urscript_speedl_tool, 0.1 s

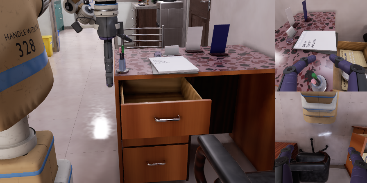R -79 212 689, 0 100 0, -8 0 100, 126, tips 0 -74 146, 0 74 147. L -52 237 1331, 80 54 27, 29 5 -96, 31, tips 0 28 145, 0 -20 145. Camera 585, -1 36 93, 100 2 0

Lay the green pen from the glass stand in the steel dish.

speedl(in_tool([0.000, 0.000, 0.000, 0.00, 0.00, 0.00]), a=5) # right
rq_move(0) # right
set_thumb([0.000, 0.000, 0.000]) # right
set_index([0.000, 0.000, 0.000]) # right
speedl(in_tool([-0.043, -0.059, -0.049, 0.06, 0.67, -0.11]), a=5) # left
rq_move(171) # left
set_thumb([0.000, 0.000, 0.000]) # left
set_index([0.000, 0.000, 0.000]) # left
